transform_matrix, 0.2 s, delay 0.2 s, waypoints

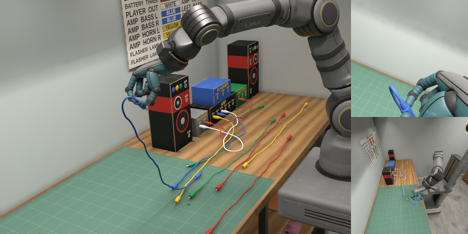R 399 406 371, 10 39 -92, 98 -18 3, 2, tips 14 28 90, 18 47 92, 6 37 53. Base. Camera -165 1055 664, 55 -76 -35, -82 -56 -7
matrix: 0.149 0.984 0.102 0.399 0.906 -0.177 0.385 0.406 0.397 0.035 -0.917 0.371; gripper: 0.002; thumb: 0.014 0.028 0.090; index: 0.018 0.047 0.092; middle: 0.006 0.037 0.053
base: 0.000 0.000 0.000

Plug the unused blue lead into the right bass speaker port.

matrix: 0.135 0.985 0.111 0.389 0.867 -0.171 0.469 0.454 0.480 0.033 -0.876 0.441; gripper: 0.000; thumb: 0.015 0.036 0.087; index: 0.018 0.040 0.088; middle: 0.006 0.037 0.054
base: 0.000 -0.001 0.000
